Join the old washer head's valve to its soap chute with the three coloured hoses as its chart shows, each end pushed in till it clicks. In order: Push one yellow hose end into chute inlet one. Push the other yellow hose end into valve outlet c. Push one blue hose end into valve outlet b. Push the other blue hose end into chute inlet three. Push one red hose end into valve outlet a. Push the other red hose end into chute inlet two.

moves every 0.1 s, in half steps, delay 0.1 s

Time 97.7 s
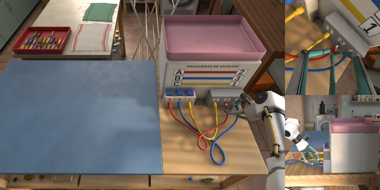C552 R602681368485582555597500525005t500485697i500508696m496503695e562606250

hold
R496494504494498497500
R493492510490498496500
R493494513490498496500
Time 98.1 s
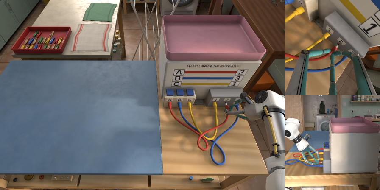C552 R602680368486584553597500526005t500485697i500508696m496502695e562607252

R496496513
R499496510
R499496510
hold
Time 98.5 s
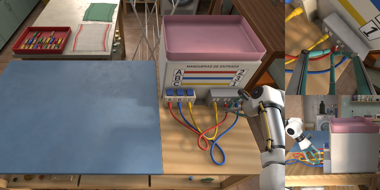C552 R602681370486585550597500526005t500485697i499507696m495502695e562610254

hold
hold
R501496501507504498500
R501496501513510498500
